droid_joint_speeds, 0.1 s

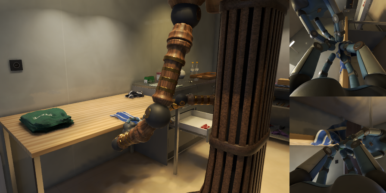R joints -49 -23 6 114 -18 -37 -21, 494 53 841, 72 41 -56, -1 81 58, 7, tips 0 -2 179, 19 0 179, 0 24 179, -18 0 179. L joints -79 -25 57 69 139 -68 -82, 506 111 829, 35 -93 11, -66 -33 -67, 30, tips 0 25 179, 24 0 178, 0 -24 178, -24 1 178. Torso joints 488. Base. Camera -447 1040 1319, 68 -70 -22, -72 -70 0

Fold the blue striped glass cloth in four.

[0.00, 0.00, 0.00, 0.00, 0.00, 0.00, 0.00, 0.96, 0.000, 0.000, 0.000, -0.017, 0.002, -0.001, 0.000, 0.000, 0.000, 0.021, -0.003, -0.004, 0.00, 0.00, 0.00, 0.00, 0.00, 0.00, 0.00, 0.83, 0.000, -0.018, -0.005, -0.017, -0.001, -0.009, 0.000, 0.018, -0.006, 0.013, 0.004, -0.002, 0.000, 0.000, 0.000, 0.00]
